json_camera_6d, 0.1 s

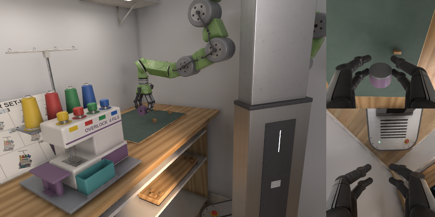R 498 164 1302, 7 96 27, -97 13 -20, 40, tips 18 -28 146, 18 28 147, -18 28 147, -18 -28 147. L -109 2 1274, 3 97 23, 83 10 -55, 44, tips 18 30 147, 18 -29 147, -18 -33 147, -18 33 147. Base. Camera 1236, -7 -96 -27
{"right": {"position": [0.498, 0.164, 1.302], "rotation": [0.223, 0.253, -0.941, -0.972, 0.126, -0.197], "gripper": 0.040, "thumb": [0.018, -0.028, 0.146], "index": [0.018, 0.028, 0.147], "middle": [-0.018, 0.028, 0.147], "ring": [-0.018, -0.028, 0.147]}, "left": {"position": [-0.109, 0.002, 1.274], "rotation": [0.558, -0.211, 0.803, 0.829, 0.104, -0.549], "gripper": 0.044, "thumb": [0.018, 0.030, 0.147], "index": [0.018, -0.029, 0.147], "middle": [-0.018, -0.033, 0.147], "ring": [-0.018, 0.033, 0.147]}, "base": [0.000, 0.000, 0.000]}

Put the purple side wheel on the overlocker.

{"right": {"position": [0.498, 0.164, 1.302], "rotation": [0.224, 0.253, -0.941, -0.972, 0.127, -0.197], "gripper": 0.040, "thumb": [0.018, -0.028, 0.146], "index": [0.018, 0.028, 0.147], "middle": [-0.018, 0.028, 0.147], "ring": [-0.018, -0.028, 0.147]}, "left": {"position": [-0.120, 0.014, 1.216], "rotation": [0.558, -0.202, 0.805, 0.829, 0.097, -0.551], "gripper": 0.044, "thumb": [0.018, 0.030, 0.147], "index": [0.018, -0.030, 0.147], "middle": [-0.018, -0.021, 0.144], "ring": [-0.018, 0.022, 0.145]}, "base": [0.000, 0.000, 0.000]}
